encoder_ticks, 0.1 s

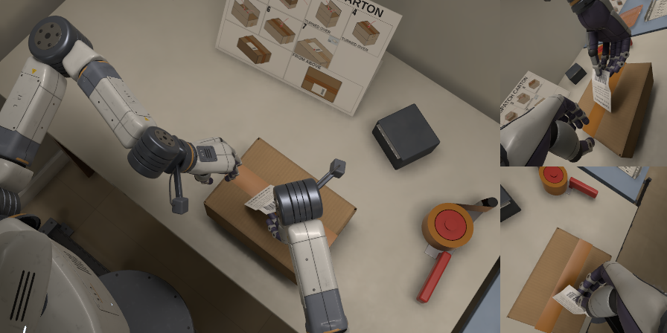R joints 96 41 -77 103 -82 101 -28, 517 -120 222, 2 65 -76, 4 -76 -65, 0, tips 15 42 124, 21 54 125, 4 53 125, -13 49 122, -28 51 109. L joints 98 31 -80 123 69 -85 70, 457 13 217, 0 0 -100, -92 39 0, 24, tips 15 -27 124, 21 -66 126, 4 -66 125, -12 -67 122, -28 -69 109. Torso joints 617. Base. Camera 273 -303 1317, 22 25 -94, 76 -65 0
3139,2516,1173,3216,1114,3197,1732,0,15,42,124,21,54,125,4,53,125,-13,49,122,-28,51,109,3167,2403,1136,3451,2833,1082,2842,24,15,-27,124,21,-66,126,4,-66,125,-12,-67,122,-28,-69,109,617,0,0,2048

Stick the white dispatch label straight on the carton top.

3158,2517,1153,3230,1152,3217,1627,0,15,49,122,20,49,123,4,50,124,-13,48,122,-28,51,109,3163,2403,1132,3452,2828,1084,2843,24,15,-27,124,21,-66,126,4,-66,125,-12,-67,122,-27,-70,109,620,0,0,2048
